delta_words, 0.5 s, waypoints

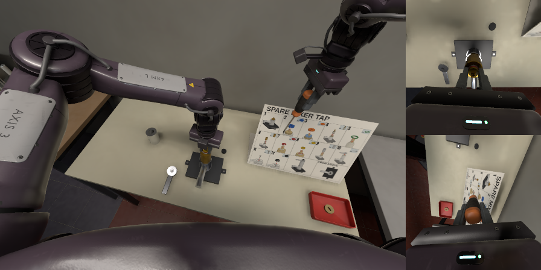R 320 353 372, 0 100 0, -2 0 100, 29. L 10 557 315, -1 100 0, 94 1 -34, 23. Base. Head 0 55. Camera 735, 0 82 57, 100 0 0

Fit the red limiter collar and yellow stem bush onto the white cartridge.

R right 0 close 29 L down 1 open 14 B500500500
